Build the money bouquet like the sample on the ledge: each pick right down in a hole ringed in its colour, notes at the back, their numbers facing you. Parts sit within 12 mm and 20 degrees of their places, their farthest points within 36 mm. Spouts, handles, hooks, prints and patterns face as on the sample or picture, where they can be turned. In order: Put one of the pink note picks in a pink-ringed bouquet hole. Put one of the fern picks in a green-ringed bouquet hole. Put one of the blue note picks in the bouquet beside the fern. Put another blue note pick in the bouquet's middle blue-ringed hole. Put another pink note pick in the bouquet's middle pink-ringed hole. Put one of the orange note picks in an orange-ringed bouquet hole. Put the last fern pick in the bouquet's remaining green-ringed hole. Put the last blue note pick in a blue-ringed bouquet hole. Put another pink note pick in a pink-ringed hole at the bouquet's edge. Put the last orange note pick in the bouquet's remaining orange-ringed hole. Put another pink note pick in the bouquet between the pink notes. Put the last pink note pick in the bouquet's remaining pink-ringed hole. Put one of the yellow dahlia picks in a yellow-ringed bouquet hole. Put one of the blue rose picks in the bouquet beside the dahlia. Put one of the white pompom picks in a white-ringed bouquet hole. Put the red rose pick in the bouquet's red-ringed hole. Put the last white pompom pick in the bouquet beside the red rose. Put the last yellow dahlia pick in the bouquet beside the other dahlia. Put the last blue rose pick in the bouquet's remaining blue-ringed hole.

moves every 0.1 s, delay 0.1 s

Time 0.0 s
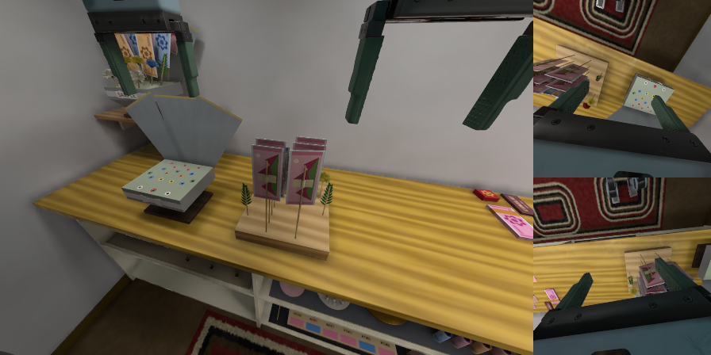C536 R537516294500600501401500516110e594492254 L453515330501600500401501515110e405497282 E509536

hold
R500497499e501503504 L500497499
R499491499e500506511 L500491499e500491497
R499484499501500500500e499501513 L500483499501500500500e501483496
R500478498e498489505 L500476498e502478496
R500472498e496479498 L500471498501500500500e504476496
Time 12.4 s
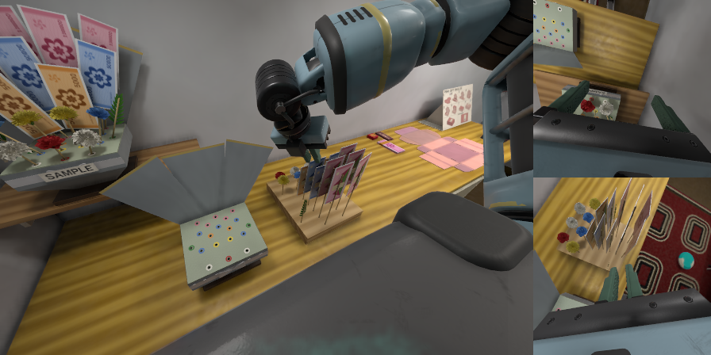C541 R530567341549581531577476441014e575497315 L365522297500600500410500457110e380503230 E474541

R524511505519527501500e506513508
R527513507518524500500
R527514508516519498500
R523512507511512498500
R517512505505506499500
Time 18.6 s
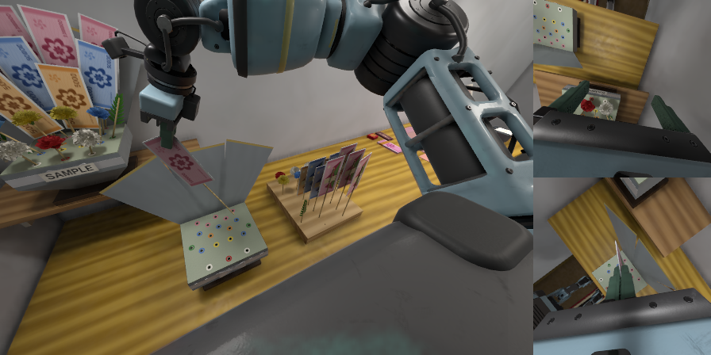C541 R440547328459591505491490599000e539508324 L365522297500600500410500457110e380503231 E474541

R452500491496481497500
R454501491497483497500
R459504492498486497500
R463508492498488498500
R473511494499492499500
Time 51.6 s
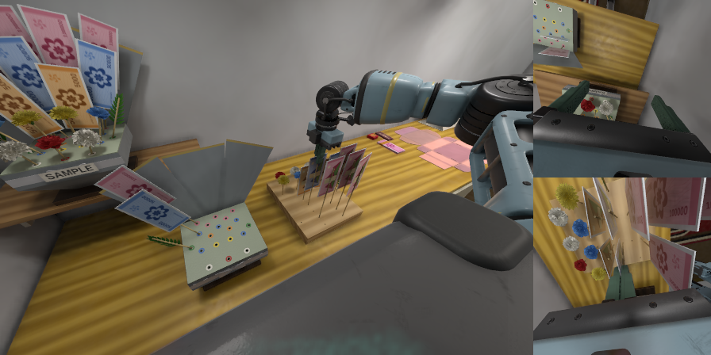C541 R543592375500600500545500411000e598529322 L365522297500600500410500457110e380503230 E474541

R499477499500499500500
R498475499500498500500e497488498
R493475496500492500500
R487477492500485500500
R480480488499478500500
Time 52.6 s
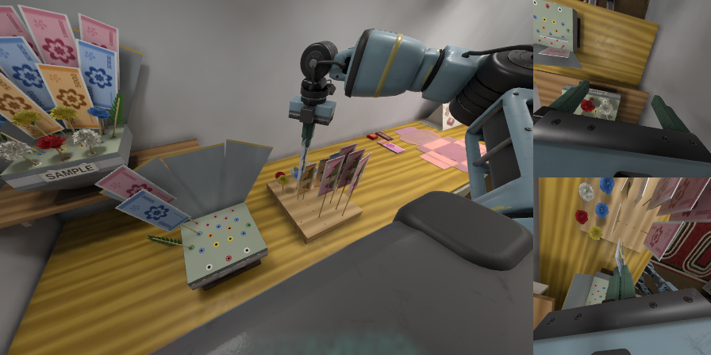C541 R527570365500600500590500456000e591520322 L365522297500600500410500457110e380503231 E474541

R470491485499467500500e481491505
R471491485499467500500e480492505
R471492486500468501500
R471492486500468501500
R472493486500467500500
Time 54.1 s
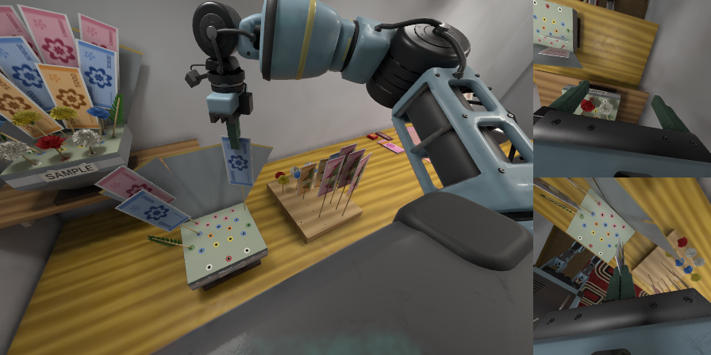C541 R476556340500600500506500600000e551514328 L365522297500600500410500457110e380503230 E474541

R468498484500468501500e470498496
R469502485500472501500
R471505486500477501500
R477511490500485500500
R484511493500492500500
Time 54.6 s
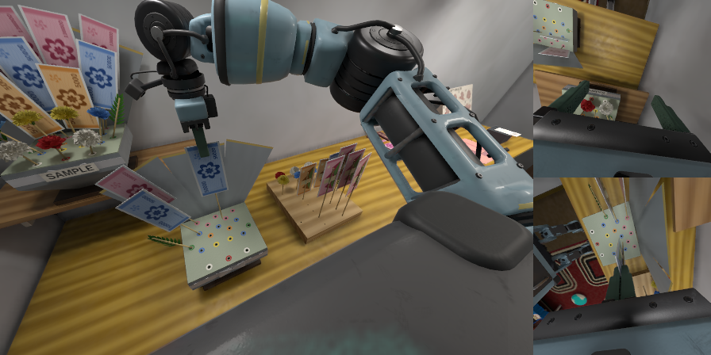C541 R461558333500600500461500592000e538514327 L365522297500600500410500457110e380503231 E474541

R492507496
hold
hold
hold
R501504501
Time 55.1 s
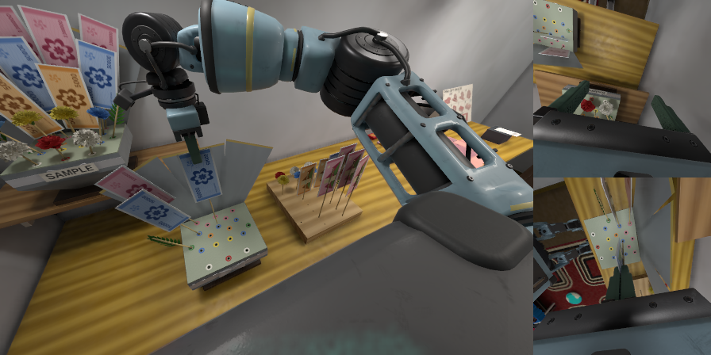C541 R458560331500600500457500590000e534516326 L365522297500600500410500457110e380503231 E474541

R501509501
R501510500
R500510500
R500510500
R500510500
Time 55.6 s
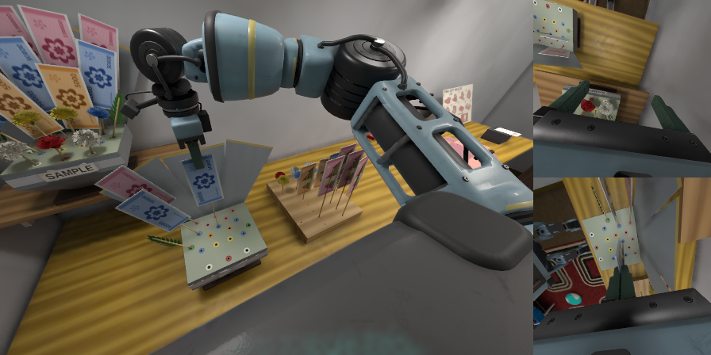C541 R458565332500600500457500590000e535518327 L365522297500600500410500457110e380503231 E474541

R500512500
R500514500
R500516501
R500517501
R500516500
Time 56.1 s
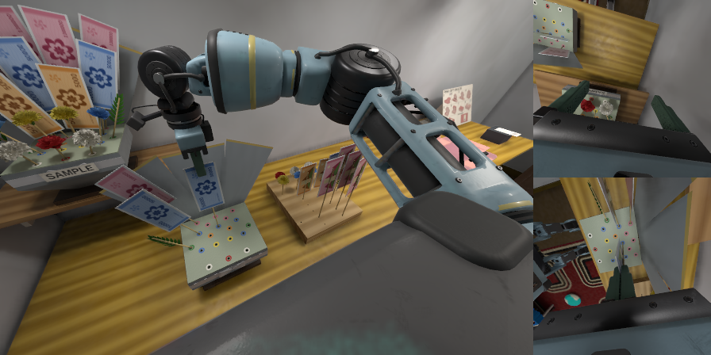C541 R458571332500600500457500590000e535521329 L365522297500600500410500457110e380503231 E474541

R501514500
R501509500
R500505500
hold
hold
R500503501500500500513
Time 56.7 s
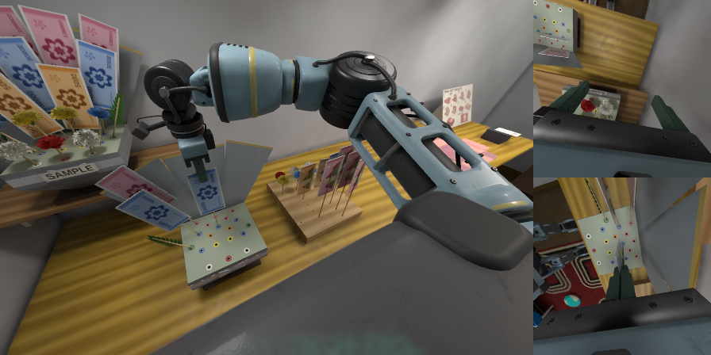C541 R458575332500600500457499590001e535523329 L365522297500600500410500457110e380503231 E474541

hold
hold
R501500500
R501497499
R500488500
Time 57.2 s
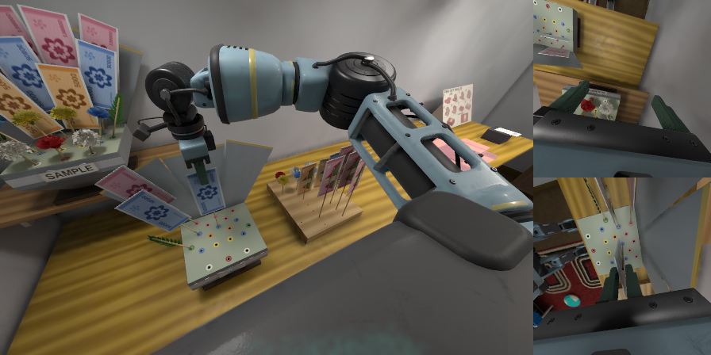C541 R458575332500600500457499591014e535523329 L365522297500600500410500457110e380503231 E474541

R500479500
R500477500
R503479502500502500500
R508481504500507500500
R514481506500513500500
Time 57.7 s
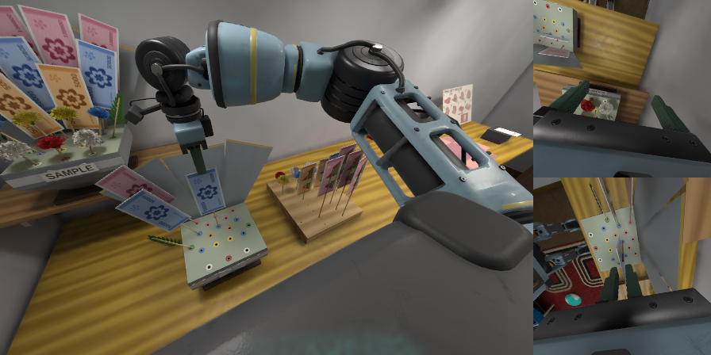C541 R459566332499600500458499591014e536519328 L365522297500600500410500457110e380503231 E474541

R523484510500520500500e521487499
R531488513500527500500
R536493515500531500500
R538497516500533500500
R539499517500533500500
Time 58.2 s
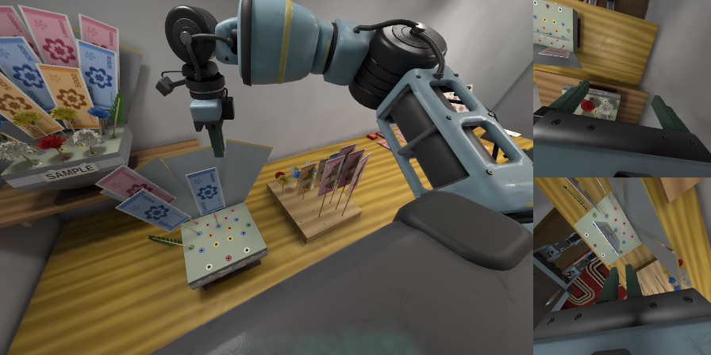C541 R475558339499600501506499600014e553513328 L365522297500600500410500457110e380503231 E474541

R538501516499533500500
R538502516499534499500
R538503516500534499500
R538503516500534499500e533499494
R539503517500534500500
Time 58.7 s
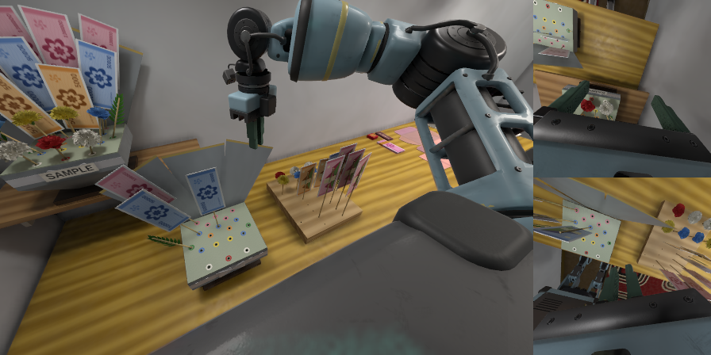C541 R496559347500600501565500576014e571514327 L365522297500600500410500457110e380503231 E474541

R538503516500533500500
R538503516500533500500
R538504516500534499500
R538504516500534499500
R539504517500534499500
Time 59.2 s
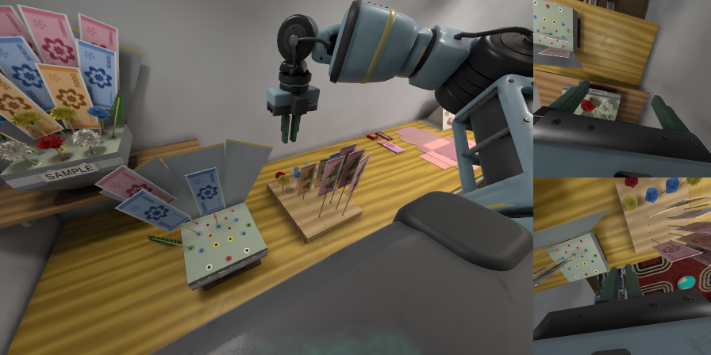C541 R517561356500600500598500521014e587517323 L365522297500600500410500457110e380503230 E474541

R539504517500534500500e524505490
R539504516500533500500e521503490
R539504516500533499500
R539505517500534499500
R539506517500534500500
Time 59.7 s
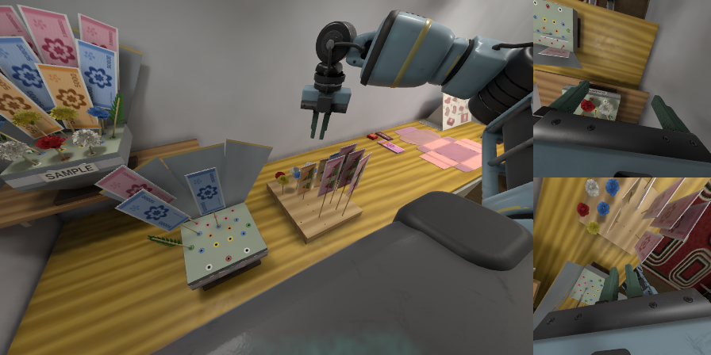C541 R539563365500600500591500458014e599520318 L365522297500600500410500457110e380503231 E474541

R541507517501533500500
R542509517501532499500
R539511516500528499500
R534514514500523500500
R525515511500514500500
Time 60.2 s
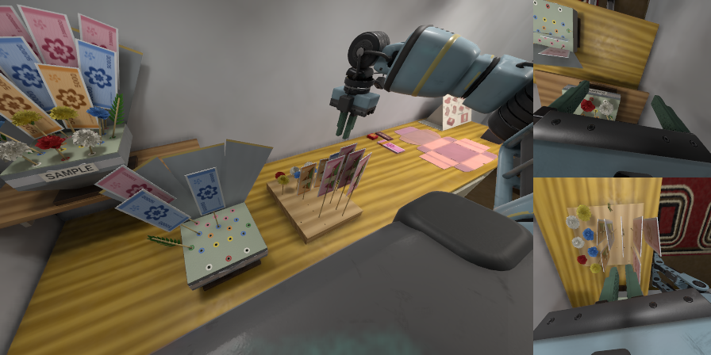C541 R561568374500600500552500414014e608527314 L365522297500600500410500457110e380503231 E474541

R517513507500507500500
R508508503
R502502501
hold
hold
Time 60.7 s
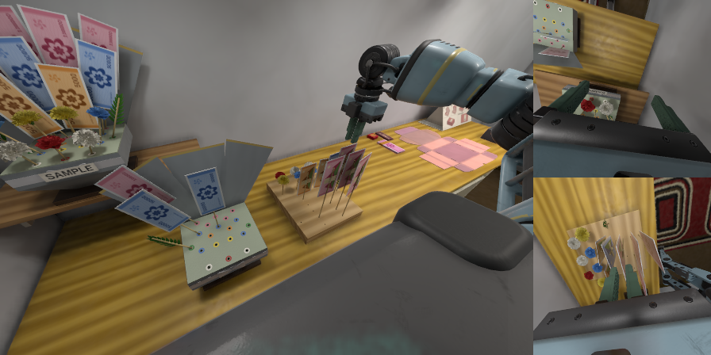C541 R567573377500600500543500410014e609529313 L365522297500600500410500457110e380503230 E474541

hold
hold
R501506501500499500500
R502513501
R502519500500499500500e502502499
R502522500e502502499
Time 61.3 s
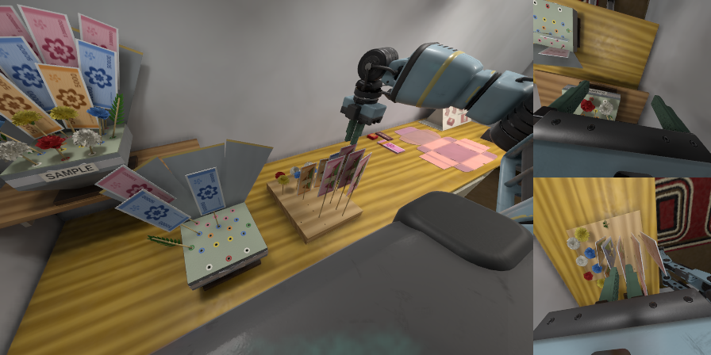C541 R568575377500600500544500410014e609530313 L365522297500600500410500457110e380503231 E474541

R501519499e502505500
R500516498
R500508499
hold
R500500500
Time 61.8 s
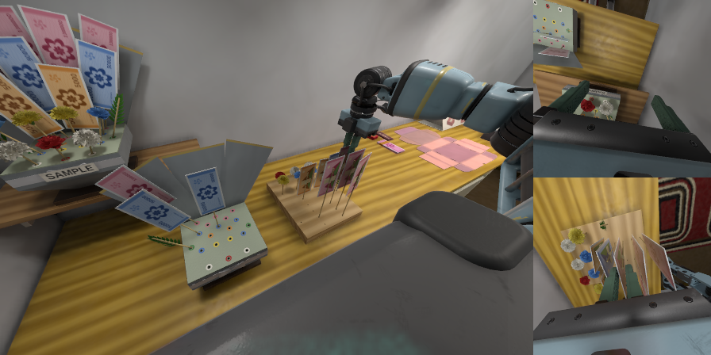C541 R568584377500600500544500410014e611532313 L365522297500600500410500457110e380503231 E474541

hold
R500500500500500500486
hold
hold
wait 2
R500497500
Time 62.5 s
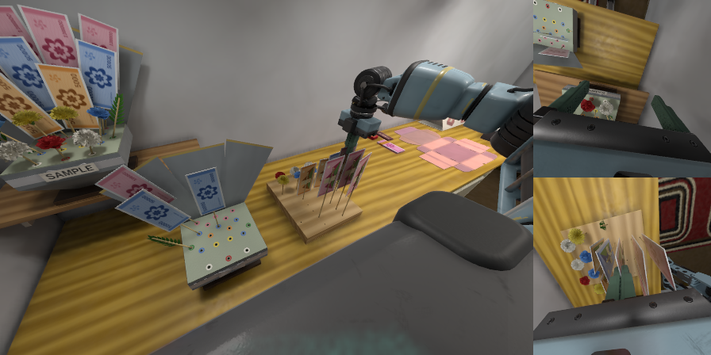C541 R568584377500600500544500410000e611532313 L365522297500600500410500457110e380503231 E474541

R500493501
R500489501
R500486500
R500483500
R500480500
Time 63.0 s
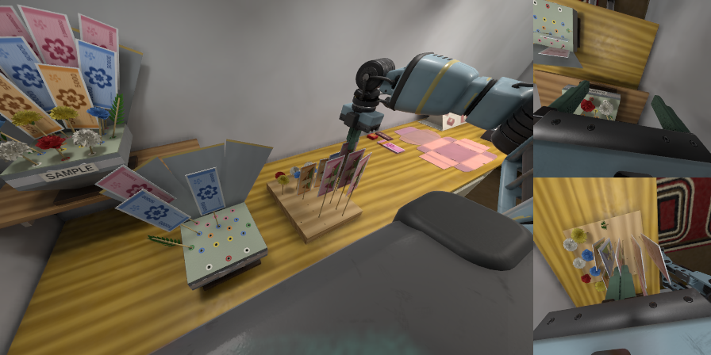C541 R568578377500600500544500410000e610530313 L365522297500600500410500457110e380503231 E474541

R499478500
R497477499500498500500
R491478496500494500500
R484479492500489500500
R472481487500480500500
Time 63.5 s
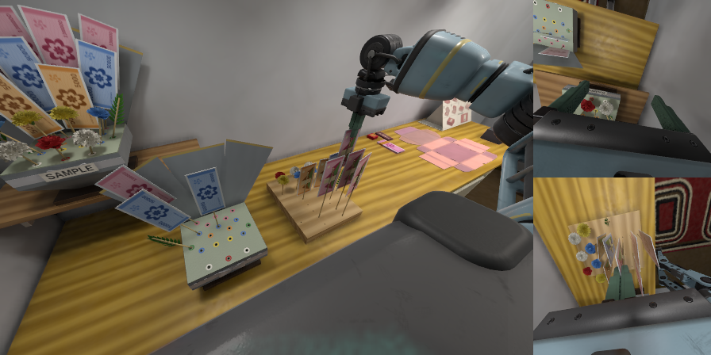C541 R564566375500600500552500415000e608526313 L365522297500600500410500457110e380503231 E474541

R460483483499472500500e487486505
R455487483499468500500e482485508
R456489485499467501500e481488509
R457490487499467501500e479489510
R459492488500467500500e477489510
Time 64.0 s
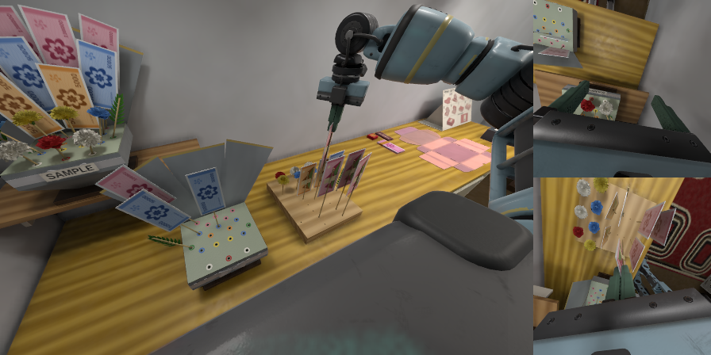C541 R541558367500600499591500458000e598519318 L365522297500600500410500457110e380503231 E474541

R460491489500466501500
R460489489500466501500
R461493489500467500500
R461492490500467501500
R461492490500467501500
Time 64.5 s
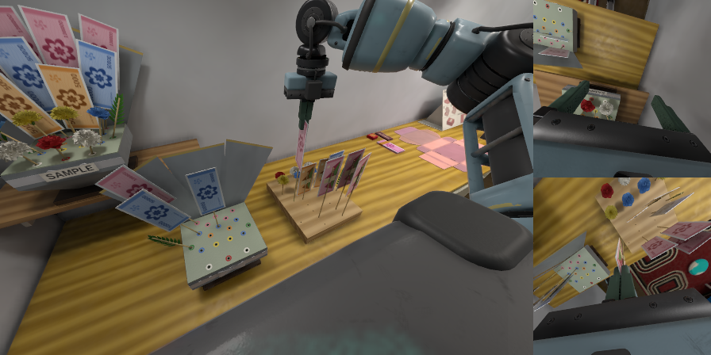C541 R521554361500600499599500515000e587515322 L365522298500600500410500457110e380503231 E474541

R461492489500466501500e471491506
R461491489500467500500
R461491489501467500500
R461492489500467501500
R461492489500467501500
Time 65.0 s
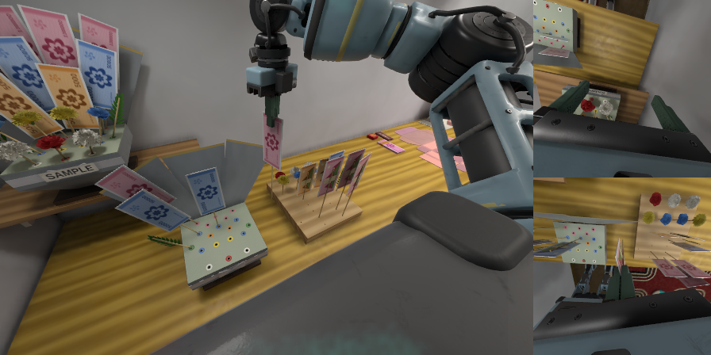C541 R500549355500600500570500572000e570511326 L365522297500600500410500457110e380503231 E474541

R461492489500466500500
R461491489500466500500
R461492489500467501500e463496498
R460493489500467501500e463496495
R459494488501467501500
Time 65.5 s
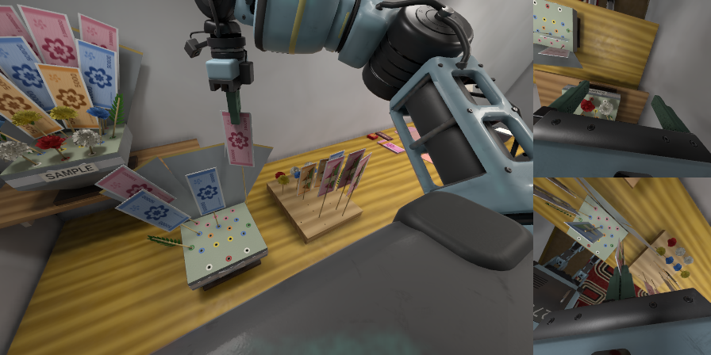C541 R476544348500600499506501600000e546509325 L365522297500600500410500457110e380503231 E474541

R459497488501467500500
R460501488500471500500
R464506489500477500500
R473510491500485501500
R483512493500492501500
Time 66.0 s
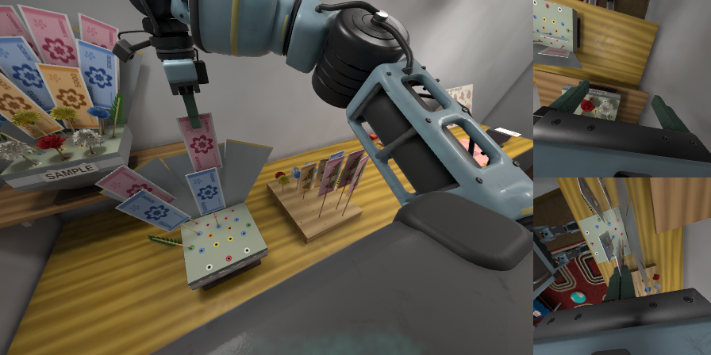C541 R456546342500600499459501591000e527512322 L365522297500600500410500457110e380503231 E474541

R492507497
hold
hold
hold
R501505500
R501509501
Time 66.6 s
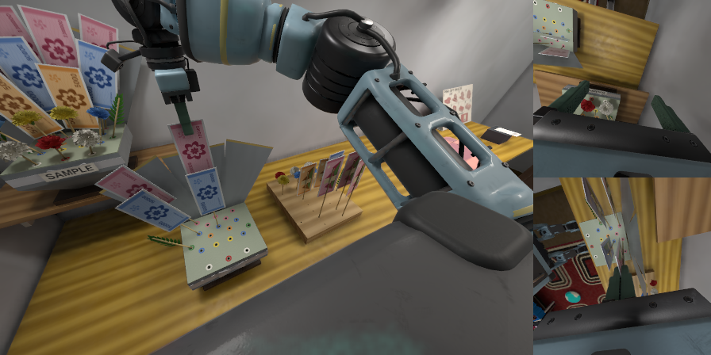C541 R454548341500600500457500590000e525513322 L365522297500600500410500457110e380503231 E474541

R501510501
R501510500
R500510500
R500510500
R500511500
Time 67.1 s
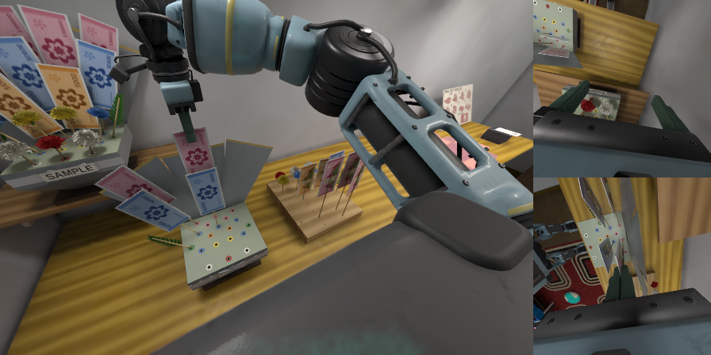C541 R454553342499600500457500590000e527515324 L365522297500600500410500457110e380503231 E474541

R500514501
R500516501
R500517500
R500516500
R500514500
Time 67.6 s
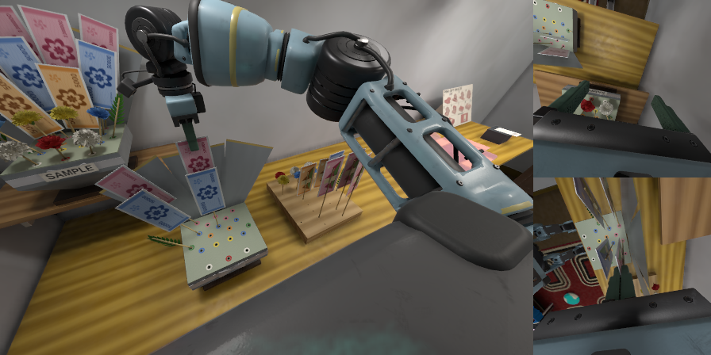C541 R454559341499600500457500590000e528518325 L365522297500600500410500457110e380503231 E474541

R500509500
hold
R500503501
hold
R500502500500500499513
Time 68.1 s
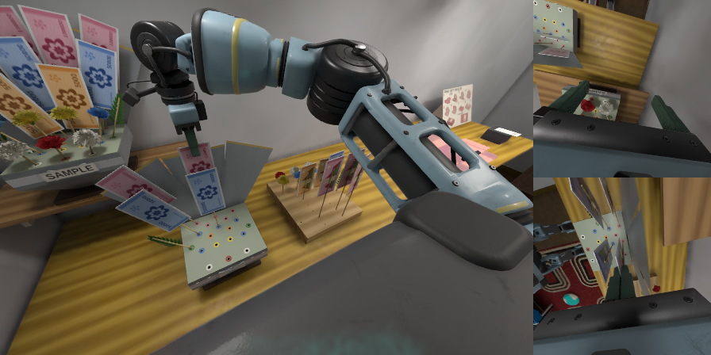C541 R454562342499600500457500590000e528519326 L365522297500600500410500457110e380503231 E474541

hold
hold
hold
R500498500
R500489500
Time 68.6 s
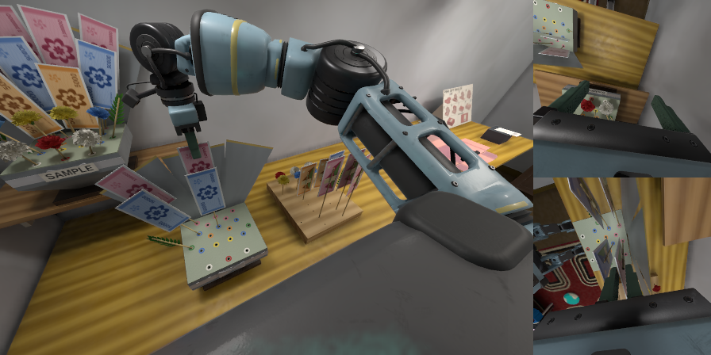C541 R454563341500600500457500590014e528519326 L365522297500600500410500457110e380503231 E474541

R500478501
R501476501500501500500
R503480501500503500500
R507482503500507500500
R512483506500512500500
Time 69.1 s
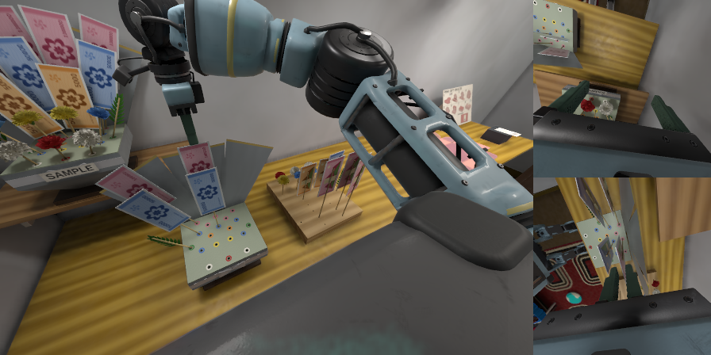C541 R455552342500600500460500592014e527515324 L365522297500600500410500457110e380503231 E474541

R519489509500519500500
R525495512500525500500e524492504
R529502513500529500500
R531507514500533500500
R531511515500534500500
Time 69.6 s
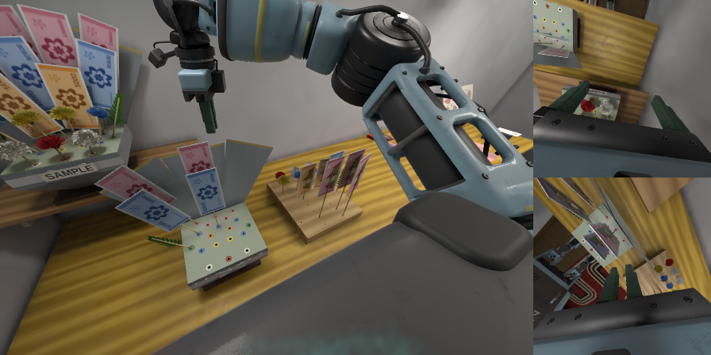C541 R469549348500600500510500599014e541511326 L365522297500600500410500457110e380503230 E474541

R530514515500534500500
R530516515500534500500
R530517515500533500500
R531518515500534499500
R530518514500534500500
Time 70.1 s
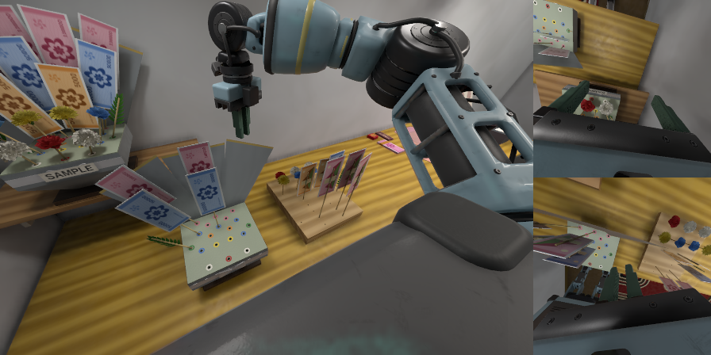C541 R486558357500600500568500573014e557514328 L365522297500600500410500457110e380503230 E474541

R530518514500534500500e525503500
R530518515500534500500
R529518515500533500500
R529519515499533499500
R530519515500534499500
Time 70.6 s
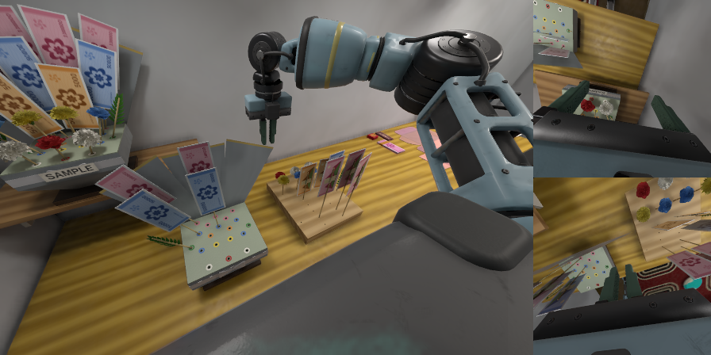C541 R501568364500600500597500524014e568517329 L365522297500600500410500457110e380503230 E474541

R530519515500534500500
R530519514500533500500
R530520515500533500500
R530520515500534499500e516506497
R530521515500534499500e514505497
